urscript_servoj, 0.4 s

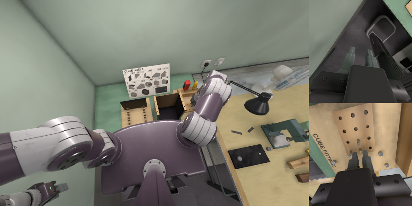R joints 40 79 31 59 -1 12 -128, 354 -438 882, 0 -1 -100, 100 -3 0, 14. L joints 120 -2 23 131 0 27 -90, -63 401 1264, -1 1 -100, 49 -87 -1, 30. Torso joints 995. Base. Camera 0 -11 1848, 41 -7 -91, -18 -98 0
servoj([0.7023, 1.3771, 0.5331, 1.0229, -0.0115, 0.2017, -2.2280]) # right
rq_move(217) # right
servoj([2.0946, -0.0283, 0.4070, 2.2786, -0.0053, 0.4729, -1.5740]) # left
rq_move(175) # left
set_torso([0.995])
set_base([0.000, 0.000, 0.0000])

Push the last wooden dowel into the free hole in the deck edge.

servoj([0.7057, 1.5189, 0.4821, 0.9085, -0.0093, 0.2241, -2.2420]) # right
set_base([0.000, 0.000, 0.0003])
